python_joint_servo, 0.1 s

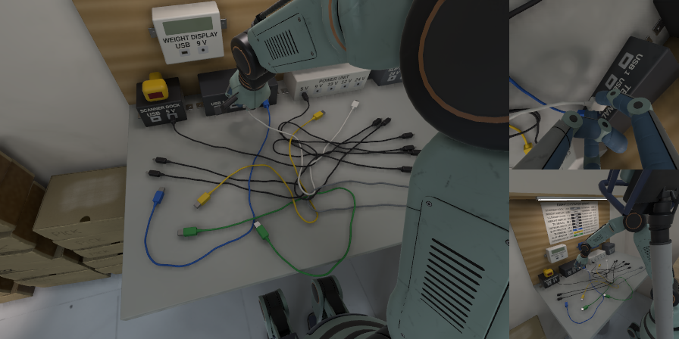R joints -11 10 104 -17 26 24, 558 82 925, 49 0 -87, 87 -1 49, 22, tips 0 28 102, 15 2 145, -14 3 145. Torso joints 133. Base. Head -15 56. Camera 55 192 1371, 54 -14 -83, -26 -97 0
arm.servo_j([-0.191, 0.176, 1.810, -0.290, 0.458, 0.416])
arm.gripper.move(0.022)
arm.move_thumb(0.000, 0.028, 0.102)
arm.move_index(0.015, 0.002, 0.145)
arm.move_middle(-0.014, 0.003, 0.145)
torso.move(0.133)
base.move(0.000, 0.000, 0.000)
head.move(-0.259, 0.976)

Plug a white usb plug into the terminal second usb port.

arm.servo_j([-0.211, 0.207, 1.821, -0.360, 0.417, 0.500])
arm.gripper.move(0.007)
arm.move_index(-0.005, 0.000, 0.135)
arm.move_middle(0.006, -0.001, 0.135)
